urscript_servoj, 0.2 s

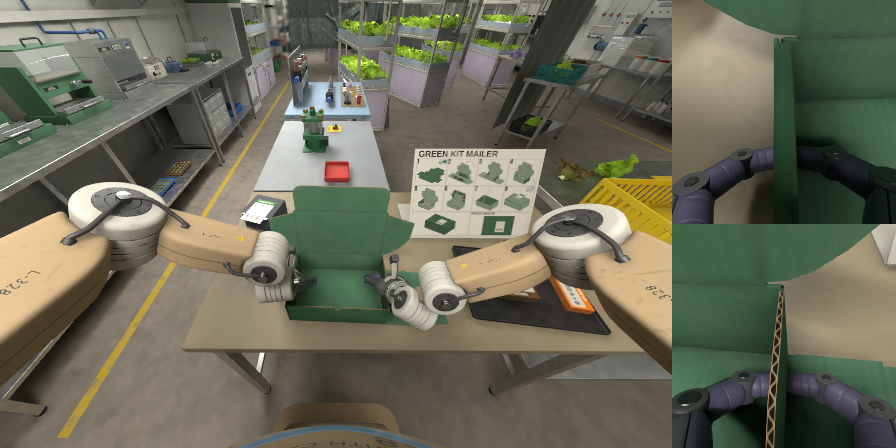R joints 79 16 -130 98 -20 -62 -121, 480 -133 9, 75 10 -66, 6 -100 -8, 0, tips 0 -7 129, 0 8 131. L joints 84 6 -121 92 -56 -42 -97, 463 117 13, 56 1 -83, -2 -100 -2, 6, tips 0 14 130, 0 -8 131. Torso joints 522. Base. Head 0 44. Camera 102 0 595, 72 0 -70, 0 -100 0
servoj([1.3774, 0.2822, -2.2612, 1.7177, -0.3505, -1.0792, -2.1121]) # right
rq_move(255) # right
set_thumb([0.000, -0.007, 0.129]) # right
set_index([0.000, 0.008, 0.131]) # right
servoj([1.4610, 0.1098, -2.1034, 1.6081, -0.9764, -0.7410, -1.7014]) # left
rq_move(243) # left
set_thumb([0.000, 0.014, 0.130]) # left
set_index([0.000, -0.008, 0.131]) # left
set_torso([0.522])
set_base([0.000, 0.000, 0.0000])
set_head([0.0008, 0.7691])

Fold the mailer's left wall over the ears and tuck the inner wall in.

servoj([1.3785, 0.2813, -2.2678, 1.7192, -0.3367, -1.0762, -2.1114]) # right
set_thumb([0.000, 0.003, 0.122]) # right
set_index([0.000, -0.011, 0.118]) # right
servoj([1.4314, 0.0842, -2.1220, 1.5698, -0.9649, -0.7701, -1.6988]) # left
rq_move(255) # left
set_thumb([0.000, 0.013, 0.129]) # left
set_index([0.000, -0.004, 0.129]) # left
set_base([0.000, 0.000, 0.0001])
set_head([-0.0020, 0.7677])
